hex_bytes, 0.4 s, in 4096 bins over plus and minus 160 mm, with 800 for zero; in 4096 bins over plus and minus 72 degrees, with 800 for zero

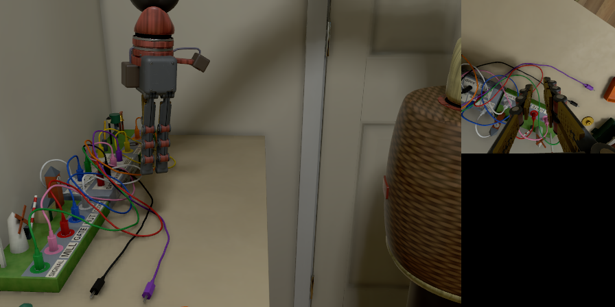R -138 291 724, -9 100 -2, 45 2 -89, 21. Base. Camera 433, 0 36 93, 100 1 0

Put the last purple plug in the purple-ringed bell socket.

6CFAB88687B67FD4B6D6A800800800
